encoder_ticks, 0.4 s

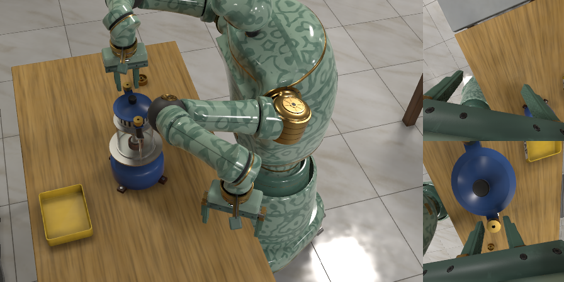R joints 119 12 -73 91 -132 141 118, 488 -13 294, 0 0 -100, 100 0 0, 36. L joints 117 -10 66 119 -60 -136 -5, 345 473 276, 0 0 -100, 85 -53 0, 110. Torso joints 170. Base. Camera 636 1118 1361, -22 -62 -75, -96 28 5
3406,2180,1221,3079,551,3652,3395,36,3377,1933,2803,3401,1360,501,1989,110,170,0,0,2048

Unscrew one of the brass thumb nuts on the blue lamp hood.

3407,2180,1221,3078,553,3652,3389,0,3378,1933,2802,3401,1360,501,1988,110,170,0,0,2048
